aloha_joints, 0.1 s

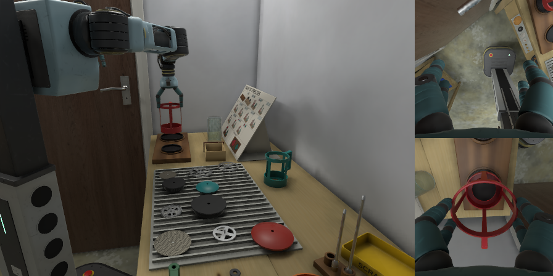R joints 87 11 -99 54 -87 80 102, 586 -73 957, 0 0 -100, -52 85 0, 91, tips 19 -53 132, 19 54 132, -19 55 132, -19 -54 132. L joints 117 59 -97 117 -71 98 -32, 403 218 1149, 0 0 -100, 0 -100 0, 112, tips 19 66 131, 19 -66 131, -19 -66 131, -19 66 131. Torso joints 757. Base. Camera -480 -759 1201, 86 40 -32, 42 -91 -1
[2.034, 1.033, -1.685, 2.035, -1.231, 1.719, -0.556, 1.00, 0.019, 0.066, 0.131, 0.019, -0.066, 0.131, -0.019, -0.066, 0.131, -0.019, 0.066, 0.131, 1.520, 0.184, -1.728, 0.940, -1.517, 1.402, 1.779, 0.81, 0.019, -0.053, 0.132, 0.019, 0.054, 0.132, -0.019, 0.055, 0.132, -0.019, -0.054, 0.132, 0.757, 0.000, 0.000, 0.000]

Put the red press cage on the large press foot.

[2.034, 1.033, -1.685, 2.036, -1.231, 1.719, -0.556, 1.00, 0.019, 0.066, 0.131, 0.019, -0.066, 0.131, -0.019, -0.066, 0.131, -0.019, 0.066, 0.131, 1.517, 0.182, -1.729, 0.935, -1.518, 1.399, 1.776, 0.68, 0.018, -0.036, 0.133, 0.021, 0.027, 0.133, -0.017, 0.027, 0.133, -0.017, -0.028, 0.133, 0.757, 0.000, 0.000, 0.000]
